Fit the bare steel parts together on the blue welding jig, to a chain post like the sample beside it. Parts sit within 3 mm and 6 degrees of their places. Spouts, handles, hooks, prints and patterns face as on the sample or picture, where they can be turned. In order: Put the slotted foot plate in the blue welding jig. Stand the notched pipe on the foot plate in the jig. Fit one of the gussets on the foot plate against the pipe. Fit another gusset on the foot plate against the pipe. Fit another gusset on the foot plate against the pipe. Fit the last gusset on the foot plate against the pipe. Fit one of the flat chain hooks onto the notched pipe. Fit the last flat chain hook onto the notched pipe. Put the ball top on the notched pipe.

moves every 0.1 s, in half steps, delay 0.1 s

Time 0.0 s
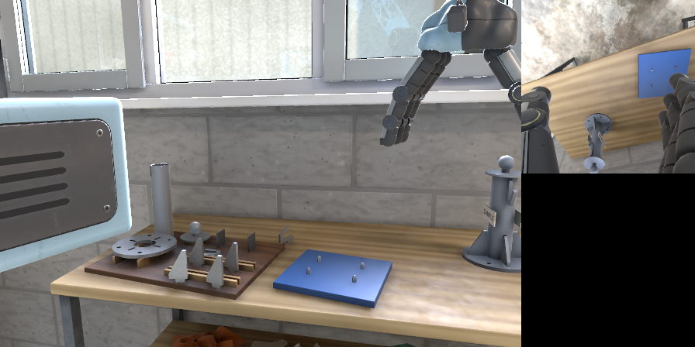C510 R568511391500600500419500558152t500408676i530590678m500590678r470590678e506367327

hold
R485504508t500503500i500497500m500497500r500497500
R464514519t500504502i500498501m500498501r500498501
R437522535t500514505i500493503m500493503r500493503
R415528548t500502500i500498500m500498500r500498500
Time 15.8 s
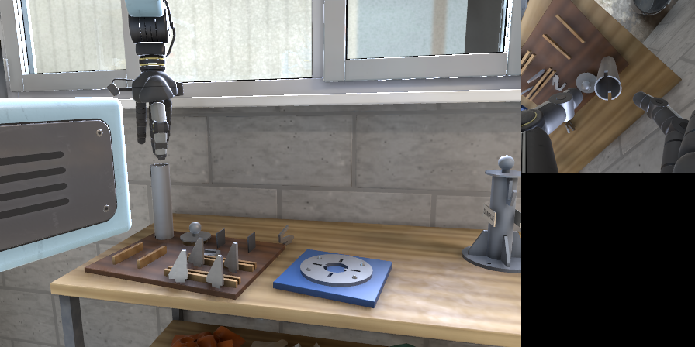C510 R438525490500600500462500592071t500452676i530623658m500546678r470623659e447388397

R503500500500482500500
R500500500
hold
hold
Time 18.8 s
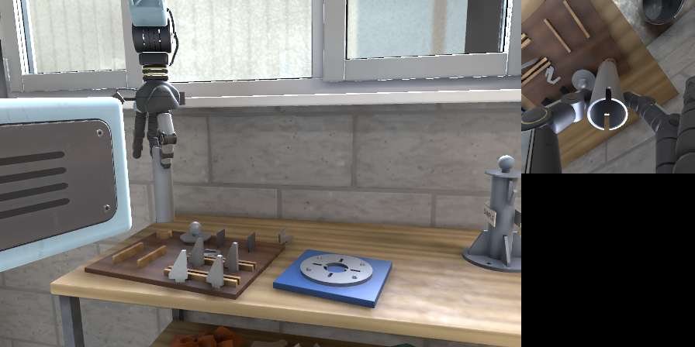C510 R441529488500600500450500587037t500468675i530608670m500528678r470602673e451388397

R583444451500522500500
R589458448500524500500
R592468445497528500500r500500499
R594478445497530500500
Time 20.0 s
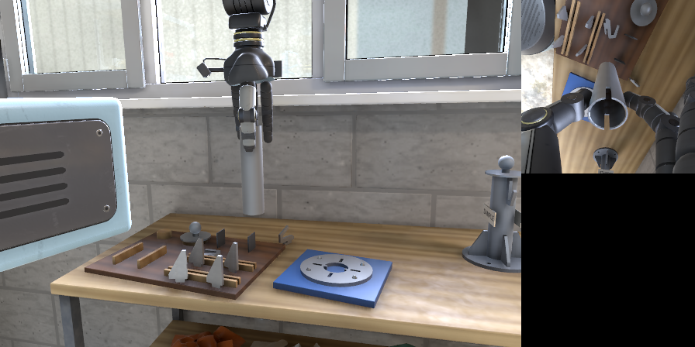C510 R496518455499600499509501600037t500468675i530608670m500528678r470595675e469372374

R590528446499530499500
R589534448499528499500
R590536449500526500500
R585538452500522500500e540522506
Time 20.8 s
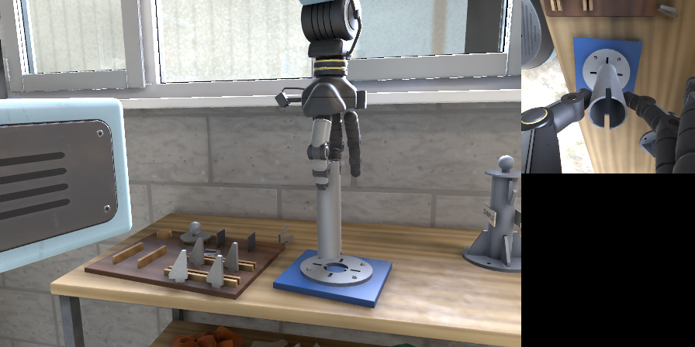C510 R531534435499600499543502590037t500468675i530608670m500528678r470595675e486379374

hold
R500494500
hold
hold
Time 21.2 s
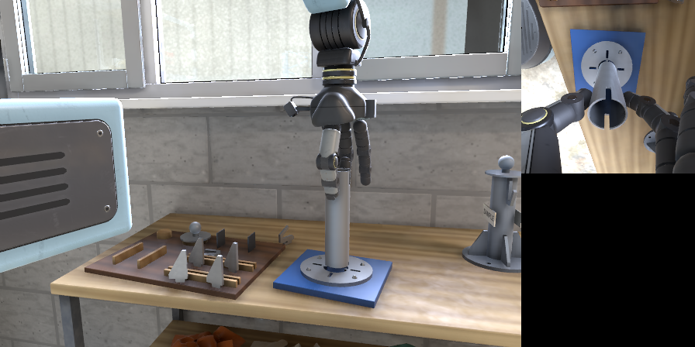C510 R534537434500600499545501589037t500468675i530608670m500528678r470595675e487380375

hold
R497496500
hold
hold
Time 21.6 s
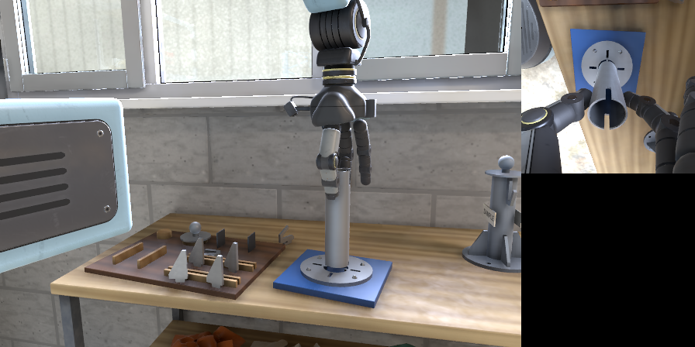C510 R534537434500600499545501589037t500468675i530608670m500528678r470595675e487380375

hold
R502500504496500502500
R503504508490500502500
R503506508
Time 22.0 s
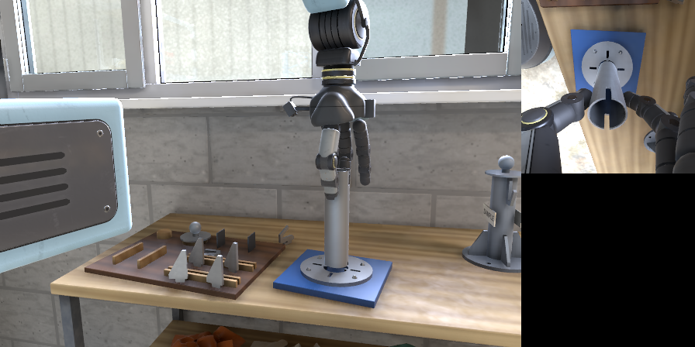C510 R534537434499600498545502589037t500468675i530608670m500528678r470595675e487381376

R502504504
R501500499500498500500
R501500501500496500500
R502498504500494500500
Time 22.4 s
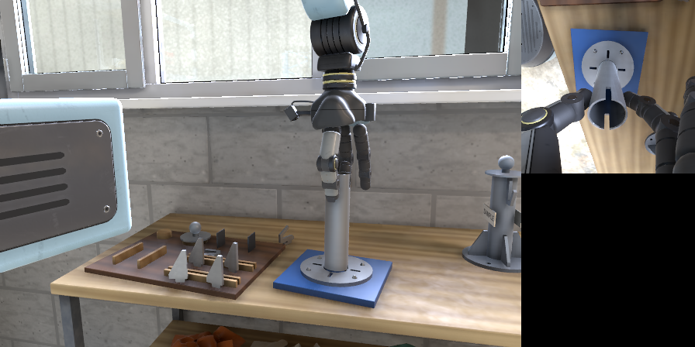C510 R534539435499600494544506589037t500468675i530608670m500528678r470595675e487383379

R500496506500494500500
R502496504500504500500
R501498501500516500500
R501498499501514499500
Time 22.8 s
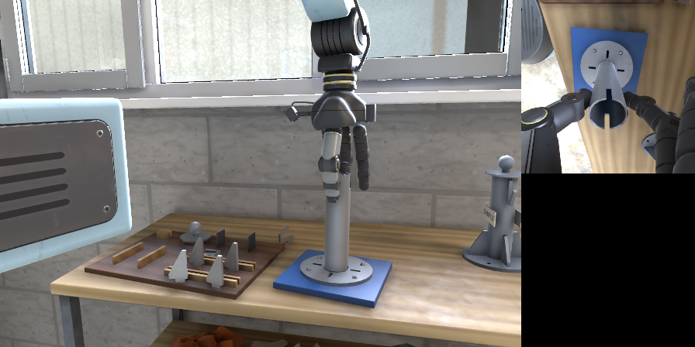C510 R535540436499600494544506589037t500468675i530608670m500529678r470595675e488384380

R498496496503504497500
R495496490505494497500
R492498488508492497500
R494502486508496497500
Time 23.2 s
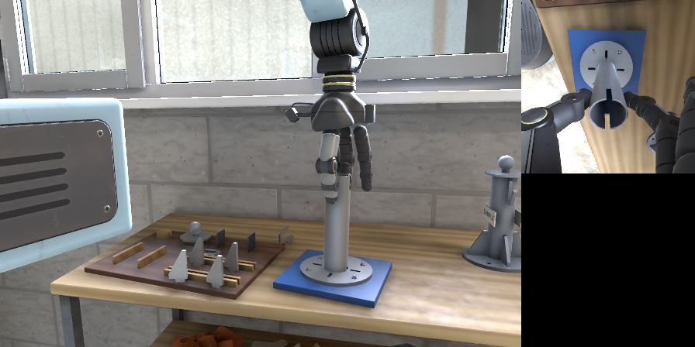C510 R534540435500600495547505588037t500468675i530608670m500529678r470595675e487383379

R495502488507498495500
R497500495
R497498497503500500500
R500498500
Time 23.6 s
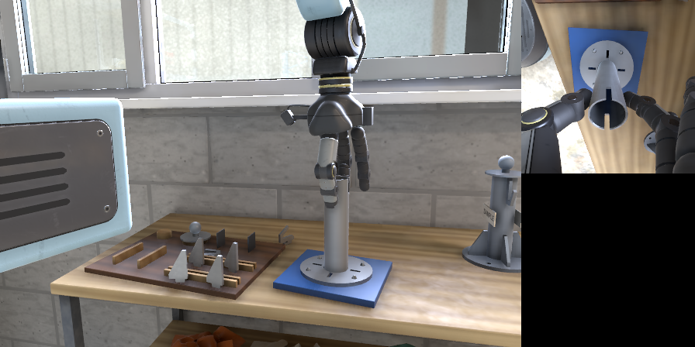C510 R533541433502600500544499590037t500468675i530608670m500529678r470595675e487381377

hold
R500502500t500522493m500467487r500499501
Rt500507498m500488497r500500501
Rt500499500m500500501r500500499
Rm500501500r500500499
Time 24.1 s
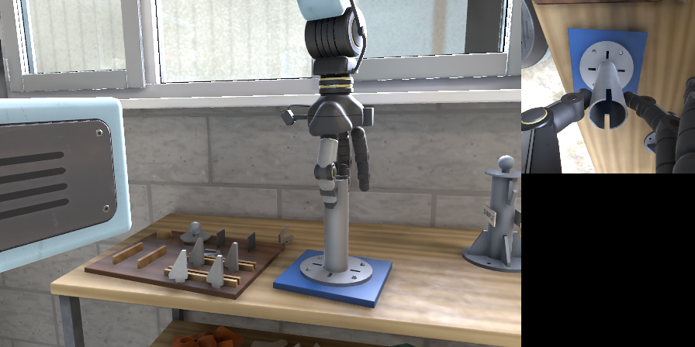C510 R533541433502600500545499589039t500467675i530608670m500529678r470595676e487381376

hold
Rt500499500m500500499r500501500
Rt500497500i500501499m500503500r500502499
Rt500493500i500506496m500508500r500510496
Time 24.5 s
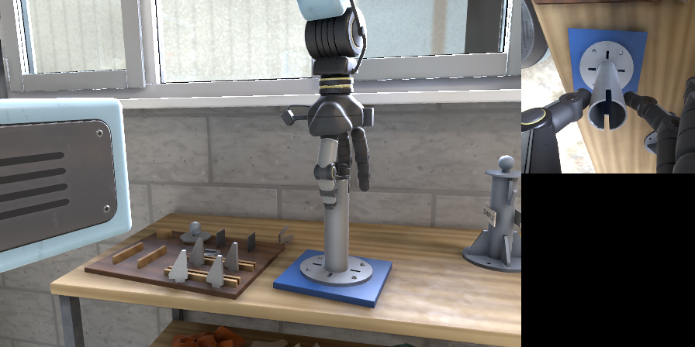C510 R533541433502600500545499589043t500465675i530608670m500531678r470596675e487381376

Rt500491500i500509493m500509500r500519490
Ri500510492r500517490
Rt500497500i500509492m500503500r500516489
Rt500500501i500509493r500512491
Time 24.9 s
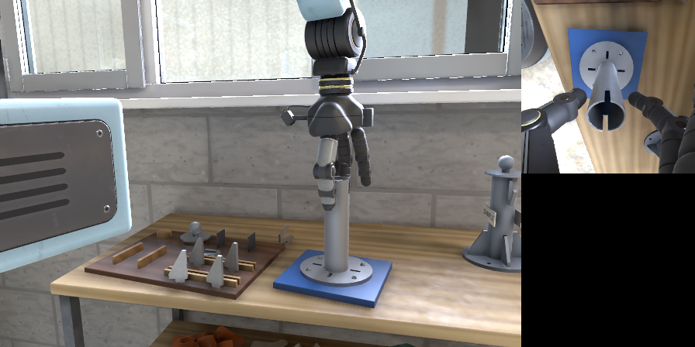C510 R533541433502600500545499589059t500457675i530617664m500539678r470613666e487381376

R500496500t500501500r500509493
R500484500i500504497r500506495
R500470500t500501500
R499456499
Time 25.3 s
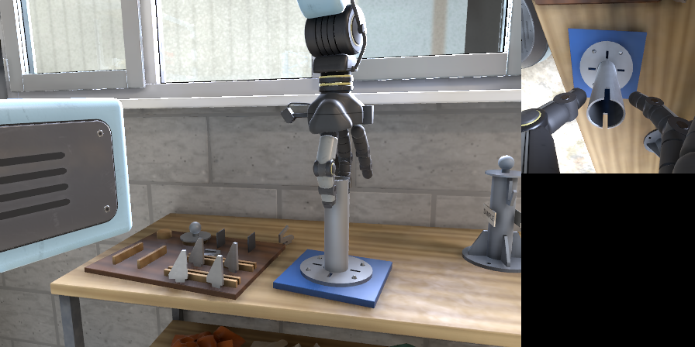C510 R533539433502600501545499589058t500458676i530625657m500540678r470623658e487380376

R497448500
R490444502499500499500
R478444504497500497500
R447444506497500492500
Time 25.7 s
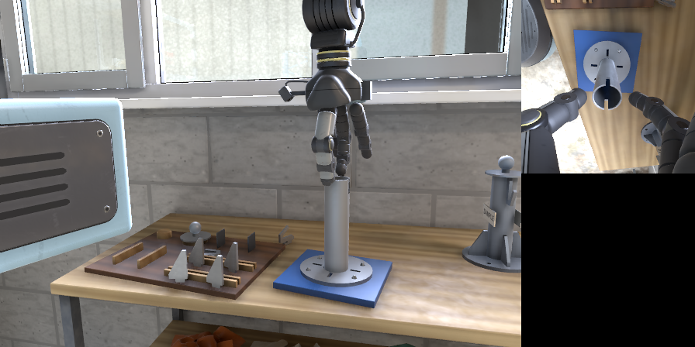C510 R532528433503600500545499589058t500458676i530625657m500540678r470624657e483375371

R418450505496500486500
R392474498493500481500e410466493
R385502491491502476500e422478500
R392528487490502475500e438494512
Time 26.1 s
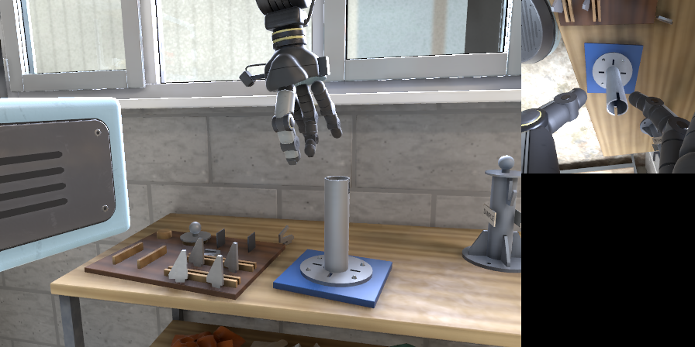C510 R515520434513599497545497589058t500458676i530625657m500540678r470624657e468367368

R398542485490500475500e449506524
R408554483490500475500e457518539
R412564481491502474500e461528551
R418572478493502475500e470538559
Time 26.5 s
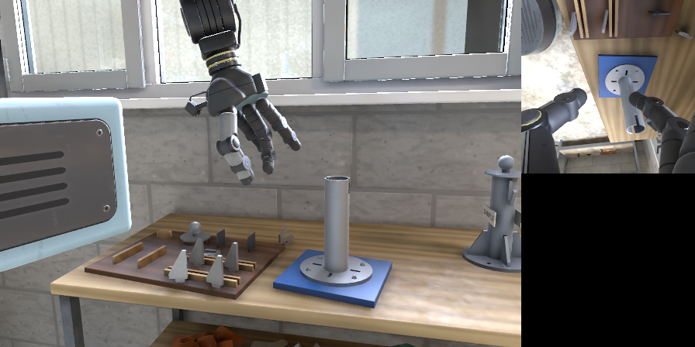C510 R495530430530595491545495589058t500458676i530625657m500540678r470624657e456368372

R424576478493500478500e473546564
R431578476493500481500e456552571
R435582477495500485500e436560572
R441578477496500486500e432560565
